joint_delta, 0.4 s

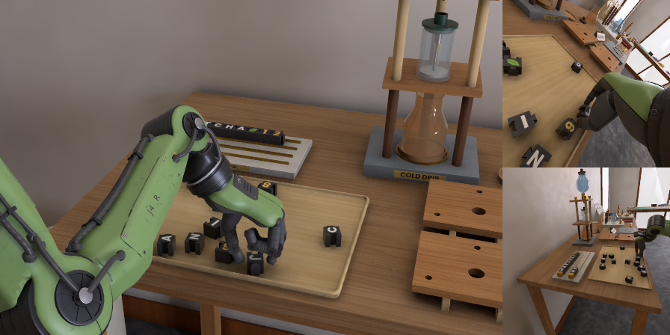R joints -3 35 113 -96 68, 417 -403 25, -3 -1 -100, 46 -89 0, 18, tips 15 24 124, 15 70 126, 6 44 74, -10 40 66. Torso joints 682. Base. Camera -245 -778 596, 76 44 -49, 50 -87 0

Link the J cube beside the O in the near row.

R503497499509442499t500501500i500500500m500500500r500500500 B500500500
